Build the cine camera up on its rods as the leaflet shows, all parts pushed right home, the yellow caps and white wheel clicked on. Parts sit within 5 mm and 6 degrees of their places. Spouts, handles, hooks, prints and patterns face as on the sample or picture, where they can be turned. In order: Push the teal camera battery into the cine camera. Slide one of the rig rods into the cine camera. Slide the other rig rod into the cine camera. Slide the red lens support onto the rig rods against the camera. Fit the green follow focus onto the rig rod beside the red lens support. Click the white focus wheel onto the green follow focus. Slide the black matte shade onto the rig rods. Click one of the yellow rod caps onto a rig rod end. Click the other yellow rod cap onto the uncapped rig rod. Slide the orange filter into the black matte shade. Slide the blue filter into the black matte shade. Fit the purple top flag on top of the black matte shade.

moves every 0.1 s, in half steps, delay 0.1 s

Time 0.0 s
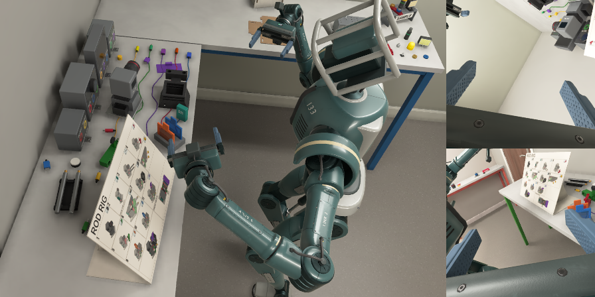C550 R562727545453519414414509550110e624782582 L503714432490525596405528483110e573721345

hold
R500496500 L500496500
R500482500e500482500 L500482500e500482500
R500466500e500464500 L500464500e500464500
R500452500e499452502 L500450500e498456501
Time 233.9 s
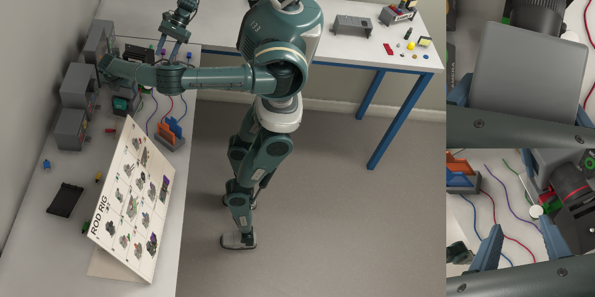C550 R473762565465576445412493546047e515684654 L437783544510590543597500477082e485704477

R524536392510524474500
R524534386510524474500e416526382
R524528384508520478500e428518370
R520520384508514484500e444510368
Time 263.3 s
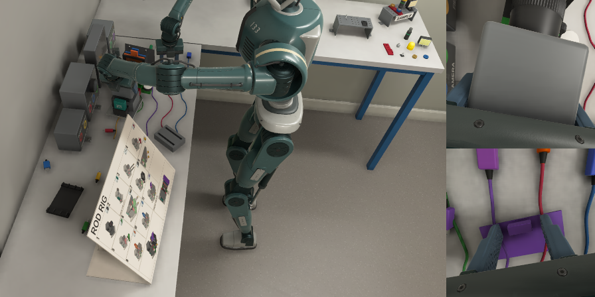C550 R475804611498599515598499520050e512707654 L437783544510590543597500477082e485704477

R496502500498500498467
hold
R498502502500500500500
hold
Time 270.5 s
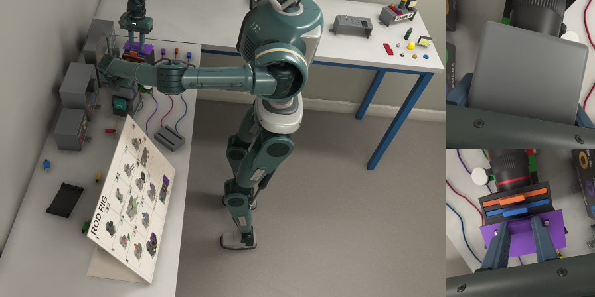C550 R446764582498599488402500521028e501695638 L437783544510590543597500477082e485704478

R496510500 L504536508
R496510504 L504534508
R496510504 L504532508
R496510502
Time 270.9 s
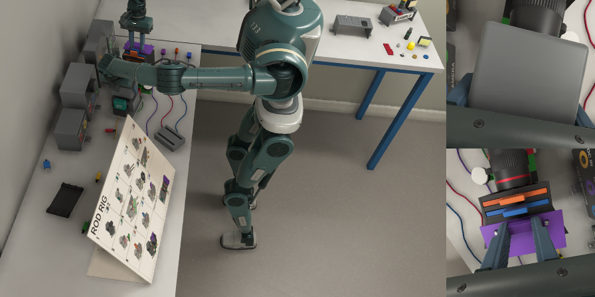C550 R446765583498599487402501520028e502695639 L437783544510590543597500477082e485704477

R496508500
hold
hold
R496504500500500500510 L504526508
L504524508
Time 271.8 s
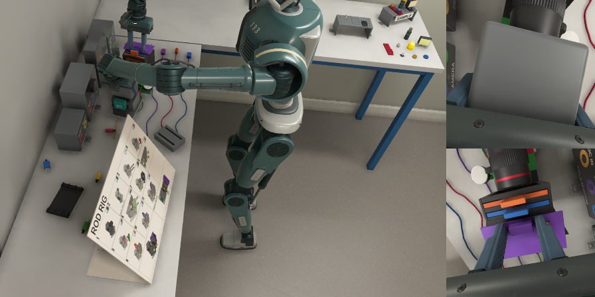C550 R446765583498599487402501520038e502695640 L437783544510590543597500477082e485704477

R496502502500500498500
hold
hold
R498504500
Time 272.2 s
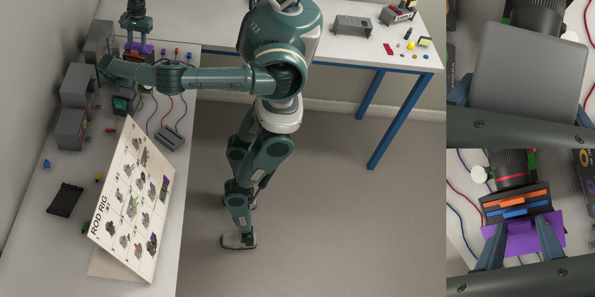C550 R446765583498599487402501520038e502695640 L437783544510590543597500477082e485704477

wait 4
R498504502
hold
hold
hold
L502516506
L502508502500500500524
hold
hold
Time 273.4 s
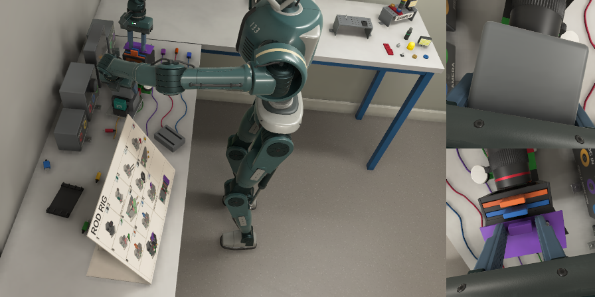C550 R446765583499599487402501520038e502695640 L437783544510590543597500477082e485704477

hold
L500498500
hold
hold
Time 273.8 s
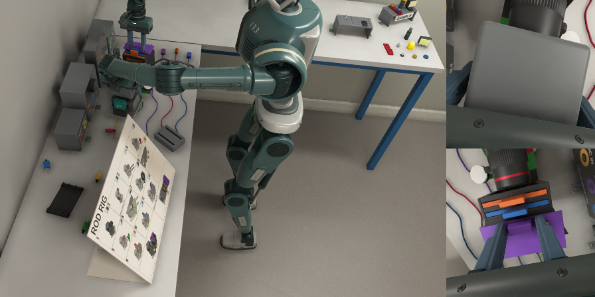C550 R446765584499599487402501520038e502695640 L437784544510590543597500477106e485704477

hold
R500496500 L498492496
R500486502 L498482490
R500470504 L496466482
R500456504 L494450474
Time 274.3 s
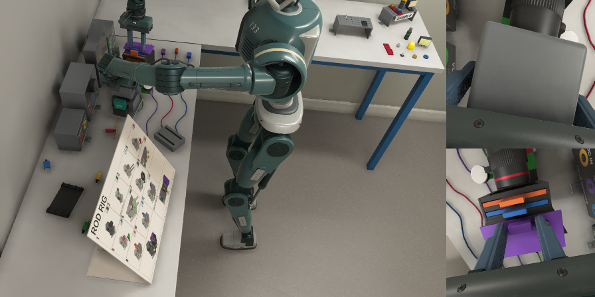C550 R446764584499599487402501520038e502695640 L437782543510590543597500477106e485703476

R500440504 L492434468
R500428504e508464502 L492424462
R502426504e508462500 L490416462502498498500
R502432502 L490410466504496498500
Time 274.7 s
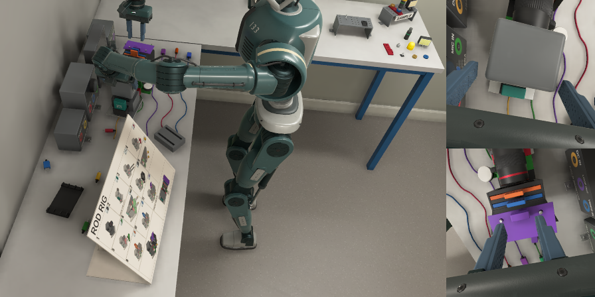C550 R446752585499599487402501521038e503689641 L436769537510590543597500477106e487695470

R500452500 L494416478
R498468500 L498426492500500498500
R500486500 L502450506498502500500
L504472512496504502500
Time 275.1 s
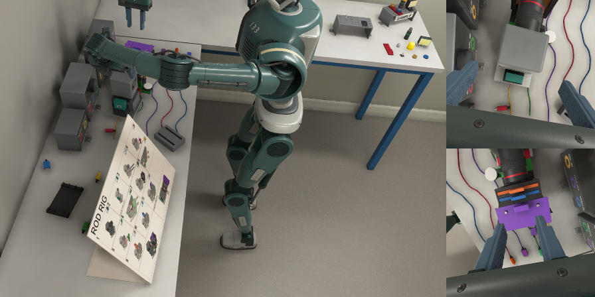C550 R446741585499599487402501521038e504684640 L434750532510589545598500479106e489686466

L504488510
hold
hold
hold
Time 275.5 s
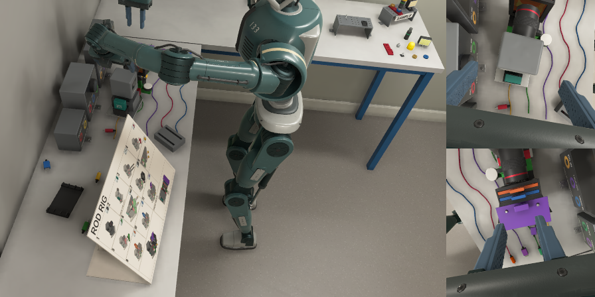C550 R446741585499599487402501521038e504684640 L435747534510590543597500478106e489684467

hold
hold
R502498500
hold
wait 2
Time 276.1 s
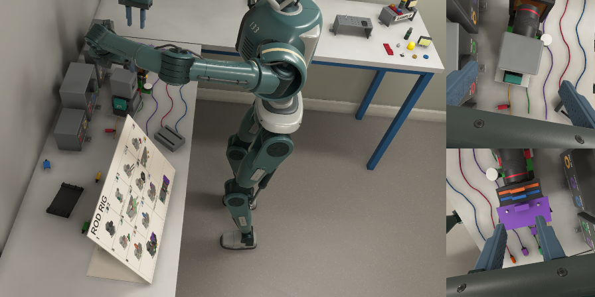C550 R446740585499599487402501521038e505684640 L435748534510590543597500478106e489684467

hold
hold
hold
hold
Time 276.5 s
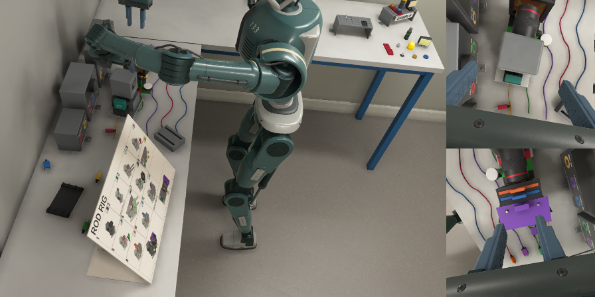C550 R446740585499599487402501521038e505684640 L435748534510590543597500478106e489685467

hold
hold
hold
hold
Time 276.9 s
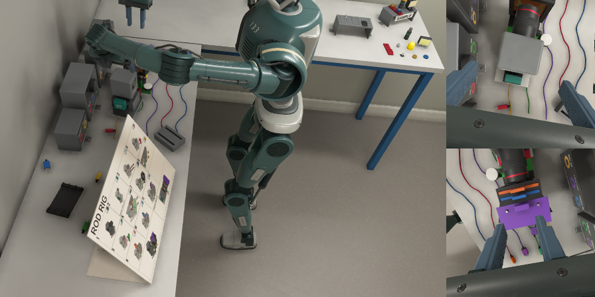C550 R446740585499599487402501521038e505684640 L435748534510590543597500478106e489685467

done
